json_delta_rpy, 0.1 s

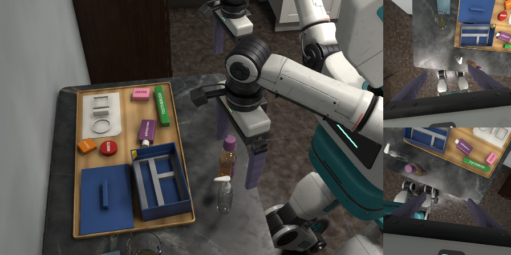R 289 -333 264, 0 0 -100, 0 -100 0, 128. L 441 9 323, 0 0 -100, 0 -100 0, 128. Base. Camera 747 507 1047, -26 -62 -74, -92 38 0

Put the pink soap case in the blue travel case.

{"base": {"forward": 25.2, "left": 0.0, "turn_left": 0.0}}
